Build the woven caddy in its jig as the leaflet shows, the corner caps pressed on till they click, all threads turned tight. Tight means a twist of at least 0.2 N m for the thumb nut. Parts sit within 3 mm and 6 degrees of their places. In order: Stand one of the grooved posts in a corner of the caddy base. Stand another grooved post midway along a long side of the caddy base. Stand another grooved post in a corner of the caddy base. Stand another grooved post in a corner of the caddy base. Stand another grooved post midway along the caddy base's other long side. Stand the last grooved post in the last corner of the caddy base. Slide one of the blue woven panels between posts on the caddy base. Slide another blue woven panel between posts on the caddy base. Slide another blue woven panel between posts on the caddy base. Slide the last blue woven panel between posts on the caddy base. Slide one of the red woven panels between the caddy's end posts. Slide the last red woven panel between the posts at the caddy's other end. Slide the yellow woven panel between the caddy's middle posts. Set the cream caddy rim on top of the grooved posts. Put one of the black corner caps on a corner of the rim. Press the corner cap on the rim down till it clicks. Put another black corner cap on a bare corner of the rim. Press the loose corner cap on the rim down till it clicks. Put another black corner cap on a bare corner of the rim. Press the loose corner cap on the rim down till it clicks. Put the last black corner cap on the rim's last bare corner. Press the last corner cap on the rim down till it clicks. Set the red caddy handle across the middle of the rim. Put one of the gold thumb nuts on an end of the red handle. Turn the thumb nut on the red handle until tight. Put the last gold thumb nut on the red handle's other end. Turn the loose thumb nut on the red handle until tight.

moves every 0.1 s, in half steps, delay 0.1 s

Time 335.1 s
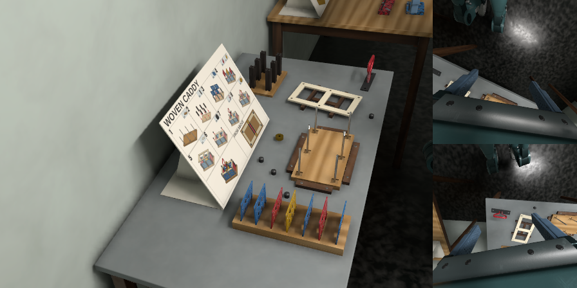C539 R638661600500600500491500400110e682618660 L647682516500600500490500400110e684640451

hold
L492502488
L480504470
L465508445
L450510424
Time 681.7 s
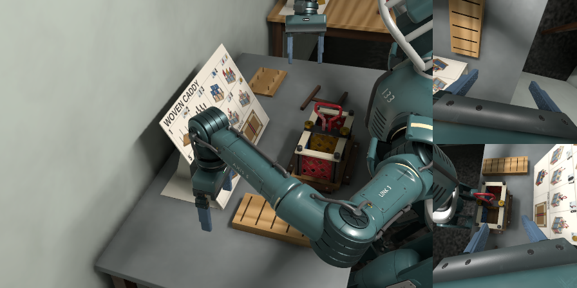C539 R551674545494583445401500511070e622637606 L486687424500600500463500407110e538650372

hold
hold
hold
hold
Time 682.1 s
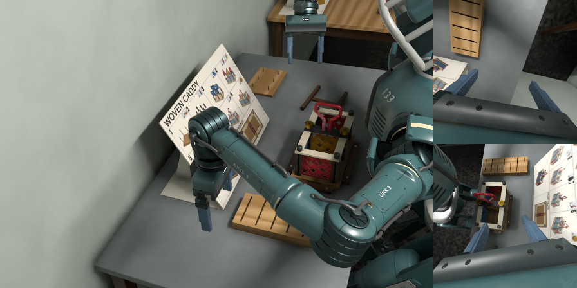C539 R551674545494583445401500511070e622637606 L486687424500600500463500407110e538650372

done
